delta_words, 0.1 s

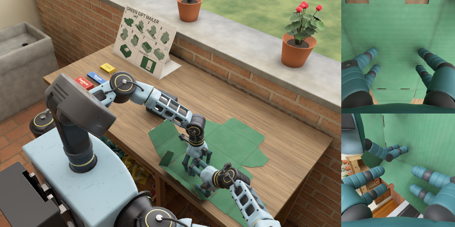R 90 974 672, -53 67 53, 47 74 -47, 40, tips 19 -28 113, 19 28 112, -19 28 112, -19 -28 112. L 108 1026 767, 8 99 -8, 70 0 71, 72, tips 18 43 131, 19 -45 132, -19 -44 131, -19 44 131. Base. Camera 1045, 0 69 72, 100 0 0

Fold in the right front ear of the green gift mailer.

R right 5 up 3 near 1 tipaway 0 close 1t500500500i500500500m500500500r500500501 L left 2 down 16 near 1 tipnear 1 tipright 1 close 3t500498500i500501501m500501499r500499499 B500500500
